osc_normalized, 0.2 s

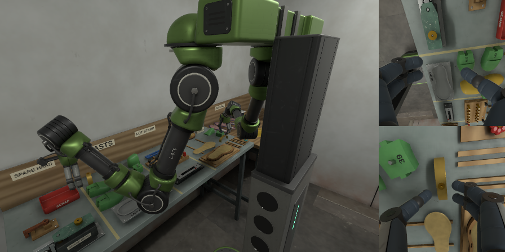R 510 -579 895, 0 0 -100, -100 0 0, 32, tips 0 -25 145, 12 24 147, -12 24 147. L 429 480 1069, 0 -1 -100, 97 -24 0, 56, tips 0 37 135, 12 -36 136, -12 -36 136. Base. Camera -261 584 1504, 66 -66 -37, -71 -70 -2

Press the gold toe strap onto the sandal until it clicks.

[-0.002, 0.004, -0.104, 0.000, 0.000, 0.000, 0.50, 0.000, 0.000, 0.000, 0.000, 0.000, 0.000, 0.000, 0.000, 0.000, 0.000, 0.000, 0.000, 0.000, 0.000, 0.000, 0.11, 0.000, 0.000, 0.000, 0.000, 0.000, 0.000, 0.000, 0.000, 0.000, 0.000, 0.000, 0.000]
